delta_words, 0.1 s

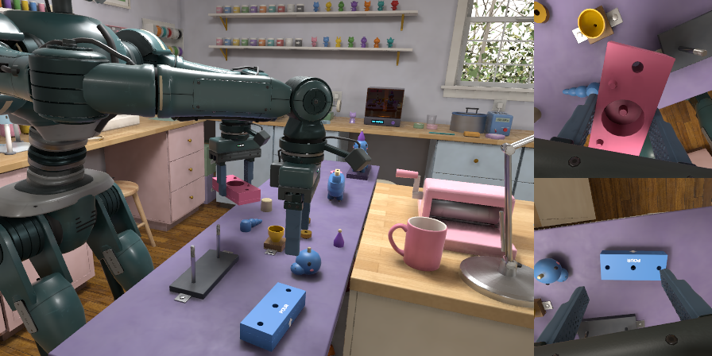R 56 253 543, 0 100 0, -24 0 -97, 84. L -66 278 836, 1 100 1, -83 1 -55, 56. Base. Camera 1212, 1 29 96, 100 -3 0

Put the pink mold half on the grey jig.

R right 0 L left 15 up 7 near 49 cw 16 close 10 B500500500
